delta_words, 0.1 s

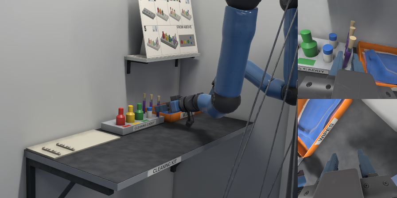R 329 420 1986, -33 91 26, 92 24 31, 50. L 69 445 1903, -76 30 57, 60 0 80, 24. Base. Camera 517, 1 21 98, 100 -5 0

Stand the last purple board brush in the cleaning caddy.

R right 0 L right 8 up 5 near 6 B500500500
